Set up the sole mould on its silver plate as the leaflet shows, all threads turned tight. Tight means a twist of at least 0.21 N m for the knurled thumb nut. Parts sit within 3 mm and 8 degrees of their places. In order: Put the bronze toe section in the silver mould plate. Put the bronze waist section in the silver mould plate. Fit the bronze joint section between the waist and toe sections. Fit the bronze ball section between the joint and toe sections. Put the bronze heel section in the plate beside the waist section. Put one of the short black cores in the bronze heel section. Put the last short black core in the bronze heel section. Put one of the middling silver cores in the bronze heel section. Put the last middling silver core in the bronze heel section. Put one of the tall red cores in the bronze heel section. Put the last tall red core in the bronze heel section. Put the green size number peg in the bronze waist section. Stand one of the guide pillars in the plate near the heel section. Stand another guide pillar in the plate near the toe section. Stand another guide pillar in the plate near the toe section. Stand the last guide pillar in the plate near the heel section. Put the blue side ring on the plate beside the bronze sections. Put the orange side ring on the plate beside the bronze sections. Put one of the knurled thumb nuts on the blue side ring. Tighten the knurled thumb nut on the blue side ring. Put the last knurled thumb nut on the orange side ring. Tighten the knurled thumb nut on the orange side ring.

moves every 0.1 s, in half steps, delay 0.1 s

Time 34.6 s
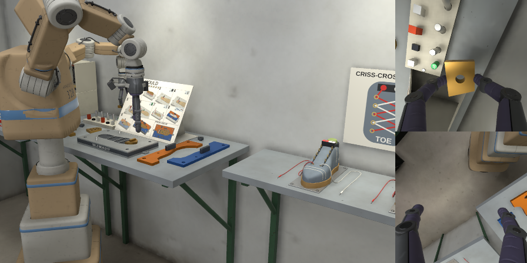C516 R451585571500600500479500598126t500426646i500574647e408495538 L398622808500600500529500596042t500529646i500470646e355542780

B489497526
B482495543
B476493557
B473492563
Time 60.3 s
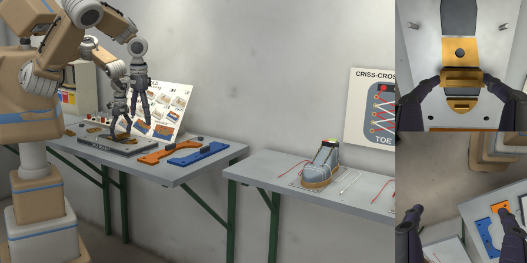C516 R451585591500600500453500588126t500426646i500574647e419495547 L412636702496600501557502582070t500544646i500458647e374538726

L498506500
L498502500
L498500500
L498498500498500498500
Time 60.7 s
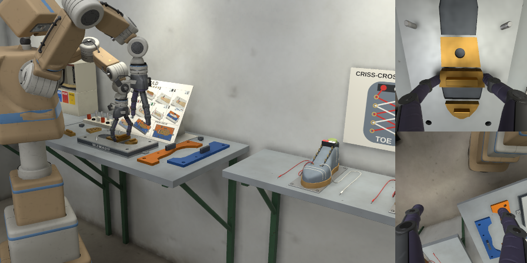C516 R451585591500600500453500588126t500426646i500574647e419495547 L412637702494600502557501582070t500544646i500458647e375539725

L498498500498500496500
L496496500496500494500
L494496500496500494500
L494498502
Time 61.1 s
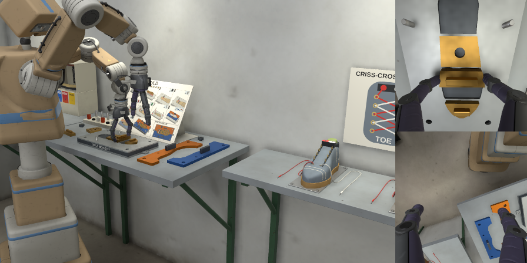C516 R451585591500600500453500588126t500426646i500574647e419495547 L412638702498600500557502582070t500544646i500458647e374540728

hold
L496496500500500498500
hold
hold
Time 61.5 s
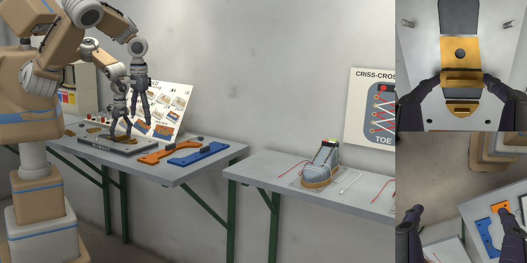C516 R451585591500600500453500588126t500426646i500574647e419495547 L412638702499600499557501582070t500544646i500458647e373540729

L498498500t500481498i500528495
Lt500494500i500510500
Lt500501500i500499500
Lt500503500i500497500
Lt500504500i500495500
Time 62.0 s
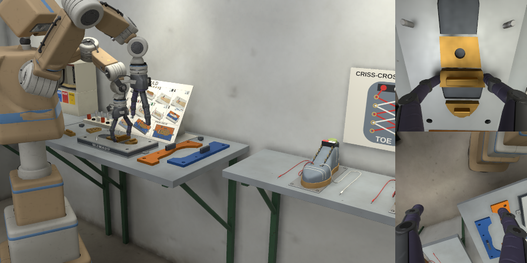C516 R451585591500600500453500588126t500426646i500574647e419495547 L412638702499600499557501582073t500547646i500457647e373540729

Lt500509500i500489500
L496498502i500488500
Lt500504500i500489499
Li500495499
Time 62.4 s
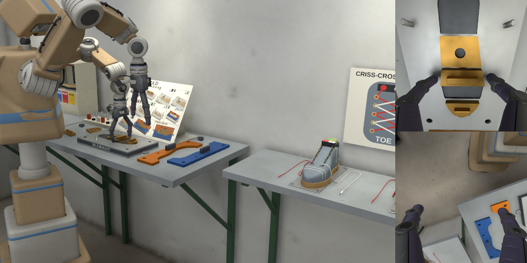C516 R451585591500600500453500588126t500426646i500574647e419495547 L412638702499600499557501582089t500554646i500448647e373540729

Lt500498500i500501500
Lt500499500i500503500
hold
L496496500i500502500
L488484505500496500500
